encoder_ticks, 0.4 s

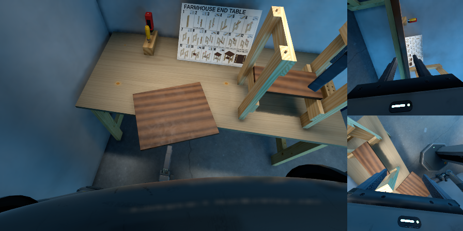R joints 104 86 -89 126 100 -101 5, 403 -470 527, 0 0 -100, -60 80 0, 128. L joints 11 7 -106 52 -83 -85 47, 379 -13 9, 97 -26 0, 0 0 100, 56. Torso joints 905. Base. Head -6 62. Camera 117 -9 891, 47 -5 -88, -10 -100 0
3229,3021,1036,3487,3184,899,2104,128,2176,2127,840,2640,1103,1086,2586,56,905,0,0,2048,1983,2752

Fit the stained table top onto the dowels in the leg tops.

3229,3021,1036,3487,3184,899,2104,128,2214,2091,861,2579,1121,1137,2614,56,905,0,0,2048,1983,2751
